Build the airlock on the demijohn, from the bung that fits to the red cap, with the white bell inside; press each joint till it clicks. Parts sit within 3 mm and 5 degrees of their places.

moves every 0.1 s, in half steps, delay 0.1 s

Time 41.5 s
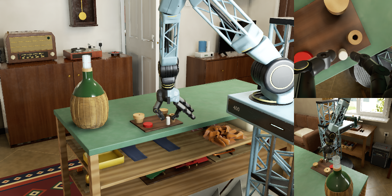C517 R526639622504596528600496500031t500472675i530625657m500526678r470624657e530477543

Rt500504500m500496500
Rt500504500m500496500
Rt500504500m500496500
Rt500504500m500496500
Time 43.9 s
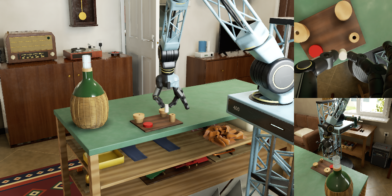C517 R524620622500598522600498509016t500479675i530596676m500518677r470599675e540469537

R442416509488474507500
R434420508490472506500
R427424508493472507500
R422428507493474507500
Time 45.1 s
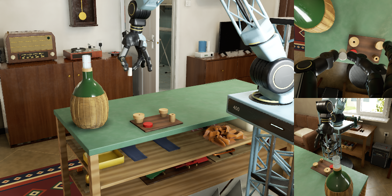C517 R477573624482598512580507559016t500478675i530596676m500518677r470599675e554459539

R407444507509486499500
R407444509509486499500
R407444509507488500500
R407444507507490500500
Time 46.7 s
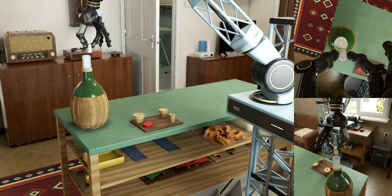C517 R430547627481596519569499572016t500478675i530596676m500518677r470599675e530477545

R472512515
R474516514
R484520508501500502500
R492524503
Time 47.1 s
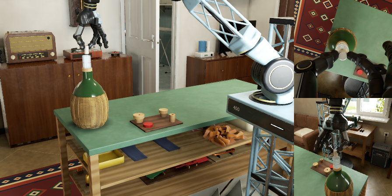C517 R426549629482596519569499572016t500478675i530596676m500518677r470599675e527481548

R496524500
R496524500
R496526500
R497522502
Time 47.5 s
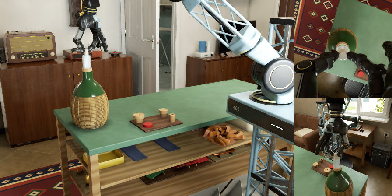C517 R425554629481596520569499572016t500478675i530596676m500518677r470599675e526482547

R498516504t500510496i500499501m500488496
hold
hold
hold
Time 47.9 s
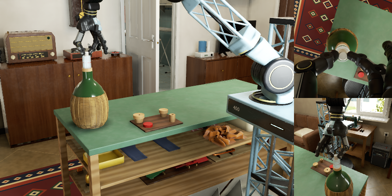C517 R425556629481596520569499572016t500479675i530595676m500519677r470599675e525482547

hold
hold
R495502503
hold
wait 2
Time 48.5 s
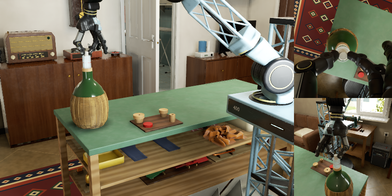C517 R425556629481596520569499572016t500479675i530595677m500519677r470599675e525482547

R497502502t500504499m500493498
Rt500499500m500499500
Rm500501500
hold
Rt500499500m500501500
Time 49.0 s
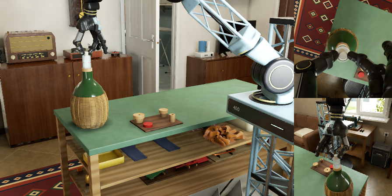C517 R425556629481596520569499572019t500478675i530595677m500520678r470599675e525482547

Rm500501500
Rt500495500i500502499m500505500r500502499
Rt500494500i500515491m500507500r500513492
Ri500520488r500519488
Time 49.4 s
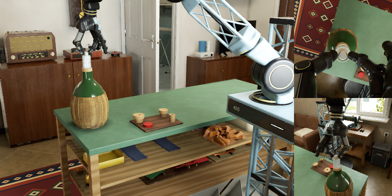C517 R425556629481596520569499572024t500475675i530596676m500523678r470601674e525482547

Ri500520488m500503500r500518488
Ri500514490r500511491
Ri500510492r500507494
R497502502
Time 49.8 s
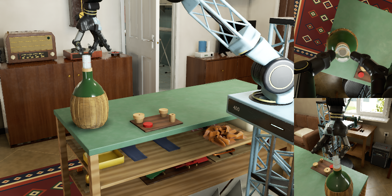C517 R425556629481596520569499572033t500471675i530619662m500527678r470618663e525482547

Ri500503497r500503497
Ri500505496r500505496
hold
Ri500505496r500505496
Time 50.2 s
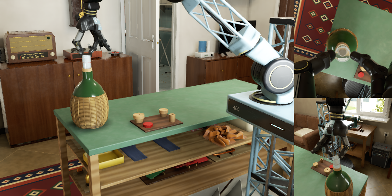C517 R425556629481596520569499572033t500471675i530620662m500527678r470620661e525482547

R497496502t500496500i500505496m500504500r500505496
R498482501499500498500t500492500i500503497m500508500r500503497
R512472500499498498500t500489500m500510500r500501499
R533468496498498497500t500488500i500502498m500511500r500502498
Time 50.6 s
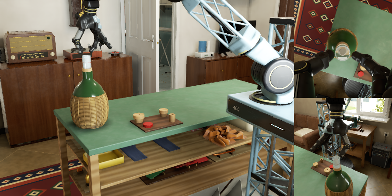C517 R425553629481596519569499572042t500466675i530623658m500532678r470623658e526482547

R558484491498496497500e558440449
R578520489497496495500
R587552485497496495500
R587566485496496493500
